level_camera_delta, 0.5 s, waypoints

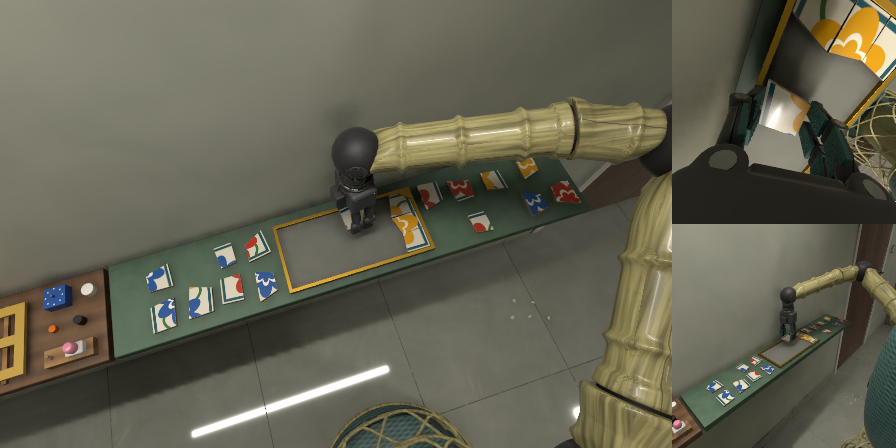R 11 796 387, -1 100 -1, 45 0 -89, 56. Base. Camera 856, -3 91 41, 100 4 0

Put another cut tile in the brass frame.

R556514527500519499495 B500500500
